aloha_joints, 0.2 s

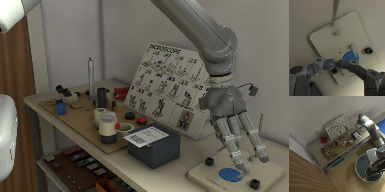R joints -27 48 -28 92 9 43 81, 695 43 75, 15 -12 -98, -16 -98 10, 4, tips 0 -16 158, 30 126 156, 0 12 160, -30 122 160. Torso joints 730. Base. Camera 225 -547 473, 33 88 -34, 94 -35 1
[-0.478, 0.837, -0.490, 1.610, 0.156, 0.755, 1.420, 0.03, 0.000, -0.016, 0.158, 0.030, 0.126, 0.156, 0.000, 0.012, 0.160, -0.030, 0.122, 0.160, 0.730, 0.000, 0.000, 0.000]

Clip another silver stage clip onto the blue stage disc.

[-0.428, 0.886, -0.466, 1.585, 0.186, 0.712, 1.397, 0.00, 0.000, -0.004, 0.150, 0.030, 0.127, 0.156, 0.000, -0.007, 0.148, -0.030, 0.122, 0.159, 0.730, 0.000, 0.000, 0.000]
